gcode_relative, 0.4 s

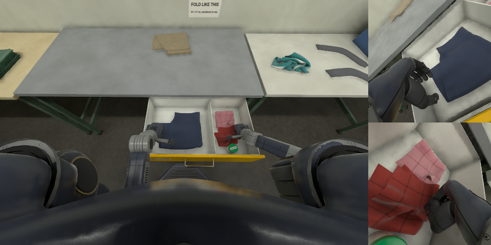R 382 -355 690, -7 -16 -99, 100 0 -7, 0, tips 21 44 80, 17 48 125, 6 44 75, -10 40 66, -22 38 60. L 319 125 843, -3 0 -100, -100 7 3, 41, tips 15 -19 124, 21 -75 125, 4 -75 125, -13 -76 122, -27 -78 110. Base. Head 0 64. Camera 93 -2 1476, 44 0 -90, 0 -100 0

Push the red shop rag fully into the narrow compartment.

T1 G91 G1 X-0.3 Y0.2 Z18.8 A0.1 B-0.4 C-0.5 S0.0
T2 G91 G1 X0.0 Y0.0 Z0.0 A0.0 B0.0 C0.0 S41.6
